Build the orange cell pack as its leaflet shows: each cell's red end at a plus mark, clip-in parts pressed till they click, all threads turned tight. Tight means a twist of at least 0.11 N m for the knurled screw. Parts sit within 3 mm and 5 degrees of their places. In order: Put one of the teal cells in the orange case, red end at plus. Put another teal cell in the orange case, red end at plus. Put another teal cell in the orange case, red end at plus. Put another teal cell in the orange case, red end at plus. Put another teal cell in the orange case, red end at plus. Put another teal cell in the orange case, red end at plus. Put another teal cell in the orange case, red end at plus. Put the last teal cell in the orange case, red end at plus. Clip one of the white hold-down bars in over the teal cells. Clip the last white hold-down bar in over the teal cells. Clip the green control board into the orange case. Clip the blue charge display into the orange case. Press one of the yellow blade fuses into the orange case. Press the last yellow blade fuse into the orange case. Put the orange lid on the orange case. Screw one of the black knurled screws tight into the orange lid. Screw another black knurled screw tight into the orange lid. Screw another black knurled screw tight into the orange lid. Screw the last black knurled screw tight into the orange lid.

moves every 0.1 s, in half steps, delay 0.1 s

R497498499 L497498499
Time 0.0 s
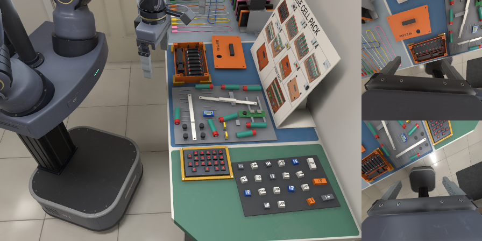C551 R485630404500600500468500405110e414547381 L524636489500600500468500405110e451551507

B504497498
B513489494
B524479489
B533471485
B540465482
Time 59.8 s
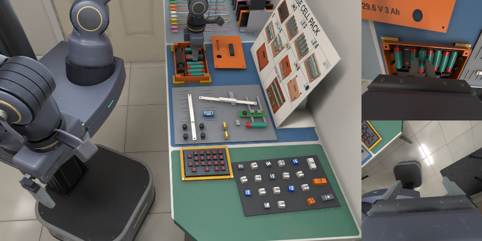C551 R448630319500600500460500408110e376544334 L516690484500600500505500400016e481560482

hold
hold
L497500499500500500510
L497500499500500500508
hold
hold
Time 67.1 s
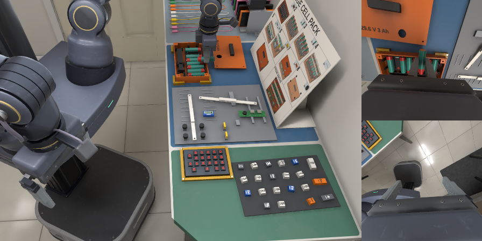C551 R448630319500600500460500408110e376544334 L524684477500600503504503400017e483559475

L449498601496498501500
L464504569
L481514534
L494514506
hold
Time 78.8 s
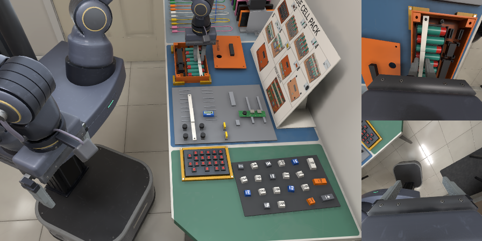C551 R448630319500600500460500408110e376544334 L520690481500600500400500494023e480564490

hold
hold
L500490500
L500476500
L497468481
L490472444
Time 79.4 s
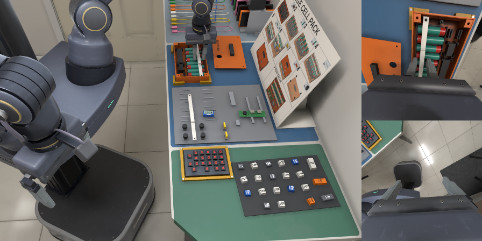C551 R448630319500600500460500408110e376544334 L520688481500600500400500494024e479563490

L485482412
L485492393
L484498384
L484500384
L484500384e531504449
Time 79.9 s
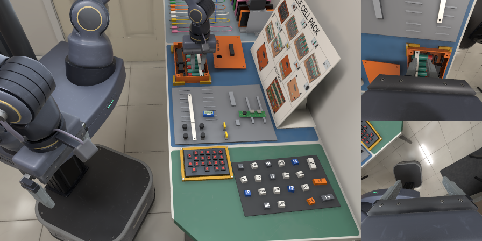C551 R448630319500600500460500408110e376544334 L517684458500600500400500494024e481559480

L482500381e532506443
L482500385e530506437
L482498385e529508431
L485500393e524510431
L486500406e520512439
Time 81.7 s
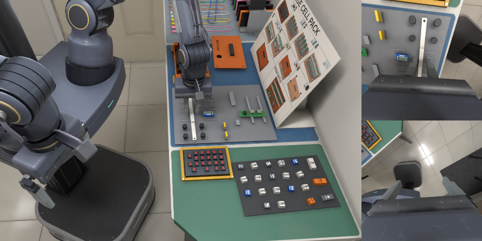C551 R448630319500600500460500408110e375544334 L511688411500600500400500494024e494564452

L500522500
L498510501
hold
hold
hold
hold
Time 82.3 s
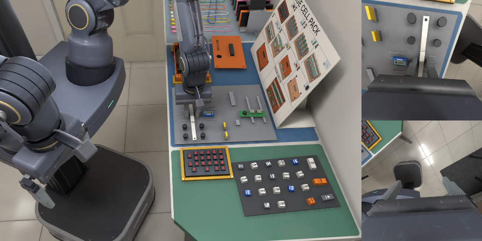C551 R448630319500600500460500408110e375544334 L511693411500600500400500493024e496567448

L498498501500500500476
hold
hold
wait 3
L498490501
L498474501
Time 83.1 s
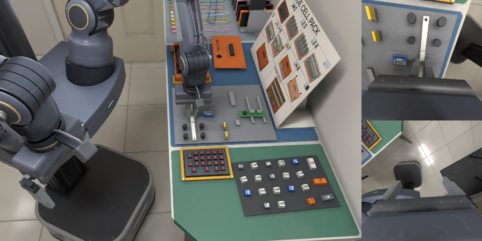C551 R448630319500600500460500408110e375544334 L511693411500600500400500493011e496567448

L499458517
L500446543
L499454575
L497478602500502500500
L497494616
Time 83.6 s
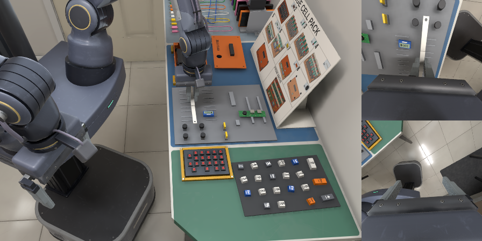C551 R448630319500600500460500408110e375544334 L511682423500600500400500494011e489560460

L500498620
L500498624
L498500621
L498500621500500500500
L498498621
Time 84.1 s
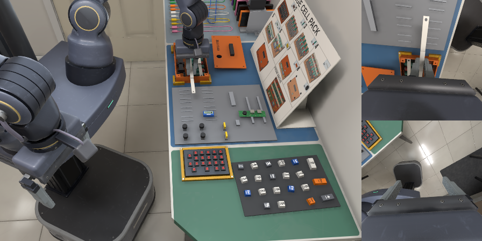C551 R448630319500600500460500408110e376544334 L511682456500600500400500494011e479557478

L498500614
L499504597
L499510568
L499516532
L498516504
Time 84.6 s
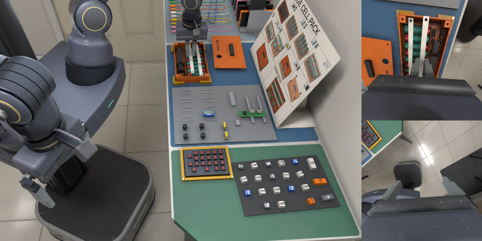C551 R448630319500600500460500408110e376544334 L511684481500600500400500494011e472557488

hold
L499500498
hold
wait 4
L498506501
L498512501
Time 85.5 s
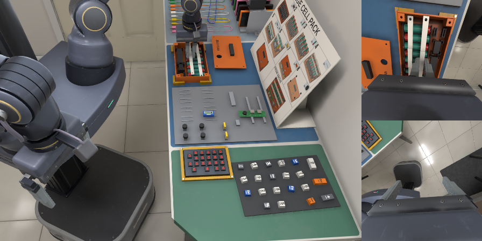C551 R448630319500600500460500408110e376544334 L511686481500600500400500494011e474559489

L498514501
L497512499
L497508499
L497506499
hold
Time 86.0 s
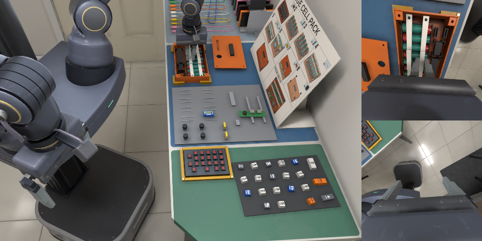C551 R448630319500600500460500408110e376544334 L511689481500600500400500494011e476561489

hold
L500508500
L500514500
L500520500
L498524501
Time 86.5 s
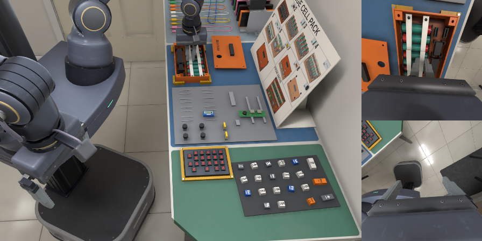C551 R447630319500600500460500408110e376544334 L511690481500600500400500494011e477561489

L498524501
L498522501
L498512501
L497502499
L497500499
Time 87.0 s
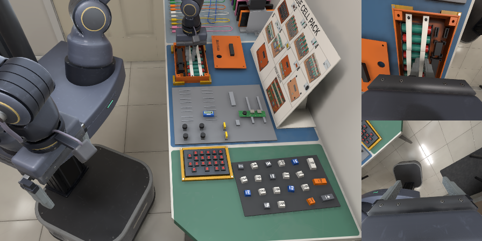C551 R447630319500600500460500408110e376544334 L511690481501600500400501494011e477561489

hold
hold
hold
L497500499498500501515
hold
hold
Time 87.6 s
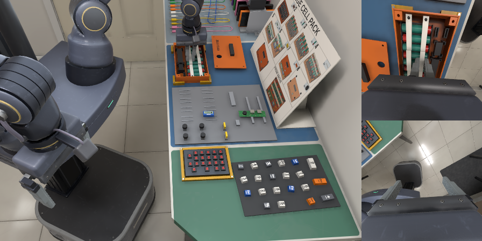C551 R448630319500600500460500408110e376544334 L511690481500600500400500494011e477561489

hold
hold
L500498500
L500488500
L498472501
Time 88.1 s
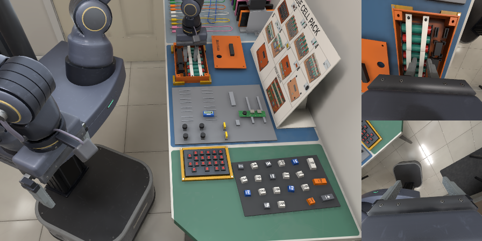C551 R448630319500600500460500408110e376544334 L511690481500600500400500494026e477561489

L497470499
hold
L498496501
hold
hold
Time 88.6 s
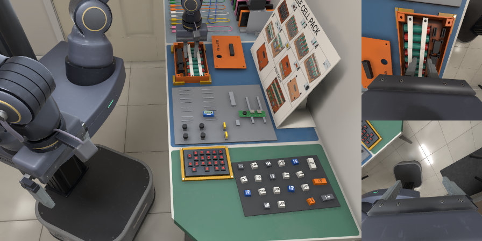C551 R448630319500600500460500408110e376544334 L511685481500600500400500494026e473558489

L513492480502500499540
L530488459502502499540
L551490431500502500540
L565494412500502500539e547522477
L572496402500502500500e555528471
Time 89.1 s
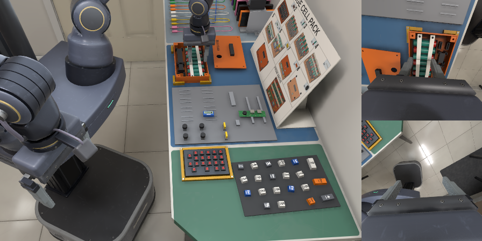C551 R448630319500600500460500408110e376544334 L519684470500600500400500495054e477559486

L573498400500504500500e560530461
L573498400
L575498399499502498500
L574496401499502498500
L574496401500504500500
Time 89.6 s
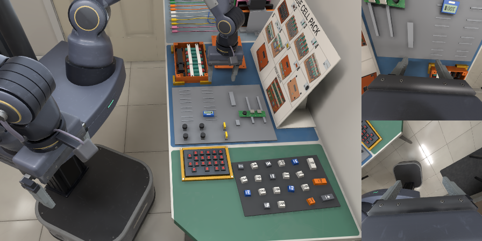C551 R448630319500600500460500408110e376544334 L540683443500600500400500498072e493568475

L573498400
L569498405499502498500
L563498413499502498500
L554500429499502498500
L532508458
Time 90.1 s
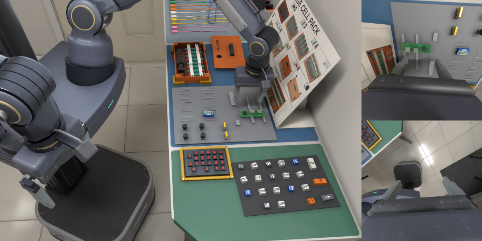C551 R448630319500600500460500408110e375544334 L559683417499600500400499500072e506580458

L507514488
L499510503
hold
hold
hold
hold
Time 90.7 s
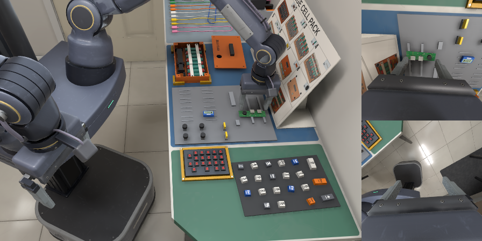C551 R448630319500600500460500408110e375544334 L562685414500600500400500500072e508585454

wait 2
L500516500
L501532502
L501532502
L500520500
hold
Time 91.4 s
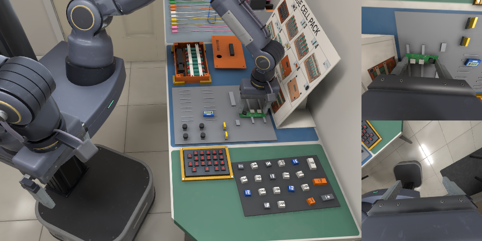C551 R448630319500600500460500408110e375544334 L562691414500600500400500500072e510588453

hold
L498498501
hold
L498500501500500500460
L497498499500500500460
L497498499500500500460
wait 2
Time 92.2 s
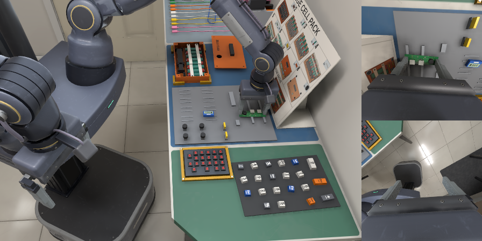C551 R448630319500600500460500408110e375544334 L562692414500600500400500500072e510588453

L498498501500500500490
L498496501500500500490
L498482501500500500490
L496466505500498500500
L477458527500482500500
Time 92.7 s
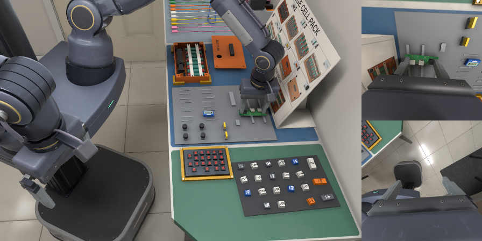C551 R448630319500600500460500408110e375544334 L562689414500600500400500500062e510588453

L456462553500462500500
L436474578500450500500
L425490590500444500500
L423498594500442500500
L423500594499444503500
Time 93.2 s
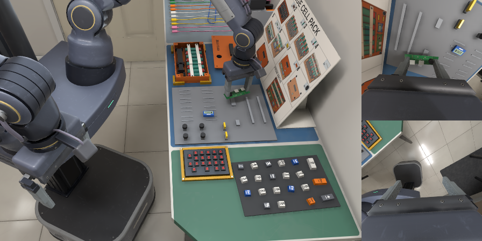C551 R448630319500600500460500408110e375544334 L547683432501600500408501461062e500572463

L423498594499444503500
L421498595500442500500
L421498595500442500500
L419500596501442502500
L422500592501444502500
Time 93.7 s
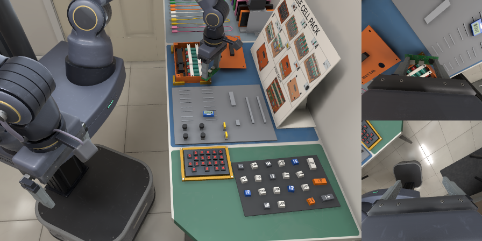C551 R448630319500600500460500408110e376544334 L527683458501600499442500419062e486560473

L422498592500444500500
L424498593500444500500
L425498590501446502500
L431498581501450502500
L442500569500458500500
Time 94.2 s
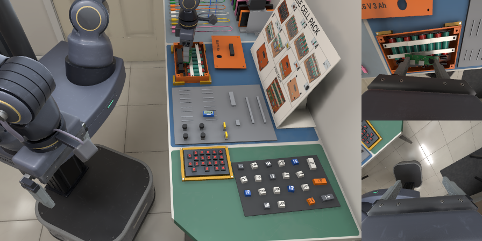C551 R448630319500600500460500408110e376544334 L506683482500600500490500400062e473554481

L466510539500476500500
L485516514
L498512501
hold
hold
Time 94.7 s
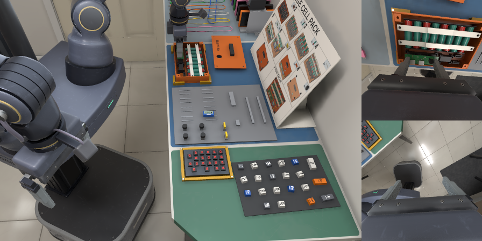C551 R448630319500600500460500408110e376544334 L500686490500600500506500400062e471555484

hold
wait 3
L498510501
L498522501499502503500
L498520501
L497512499
